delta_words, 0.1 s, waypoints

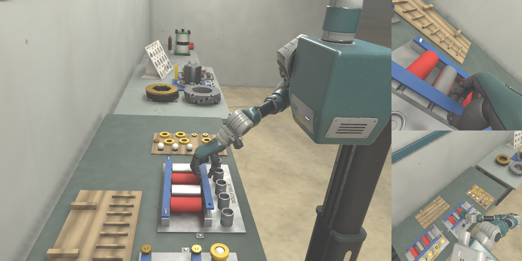R 64 606 935, 0 100 0, -100 0 -5, 18, tips 15 31 124, 24 64 125, 7 64 125, -10 42 56, -22 42 51. Base. Camera 693, 2 42 91, 100 -5 0

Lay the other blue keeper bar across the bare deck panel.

R right 2 down 8 away 2 tipaway 0 close 14t502523492i497487496m499488495r500499501l501500500 B500501500
